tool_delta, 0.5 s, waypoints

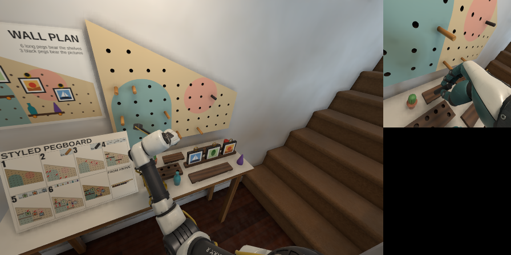R -97 444 553, -20 89 41, 48 -27 84, 6, tips 15 35 124, 23 56 125, 6 56 124, -10 41 57, -21 41 52. Base. Head -40 26. Camera 647, 4 52 85, 100 -8 0

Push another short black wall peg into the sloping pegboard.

R510613411465543509494t501516495i498490496m500493497r499502498l500500500 B500500500
